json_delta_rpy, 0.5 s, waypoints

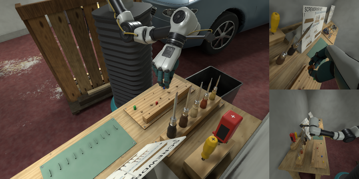R 499 -494 204, -1 -6 -100, -14 -99 6, 6, tips 16 34 124, 24 56 126, 6 54 125, -10 42 56, -22 42 51. Base. Camera 654 -923 598, -43 60 -68, 85 51 -9

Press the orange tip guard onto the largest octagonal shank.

{"arm": {"position": {"x": 49.6, "y": -71.3, "z": 90.1}, "rotation": {"roll": -0.2, "pitch": -0.1, "yaw": 13.2}, "grip": 0.00, "thumb": {"thumb_x": -0.5, "thumb_y": 8.7, "thumb_z": -2.5}, "index": {"index_x": -1.5, "index_y": -5.3, "index_z": -2.0}, "middle": {"middle_x": -0.4, "middle_y": -3.8, "middle_z": -1.7}, "ring": {"ring_x": 0.1, "ring_y": 2.0, "ring_z": -0.8}, "little": {"little_x": 0.4, "little_y": 0.0, "little_z": -0.3}}, "base": {"forward": 0.0, "left": 0.1, "turn_left": 0.0}}
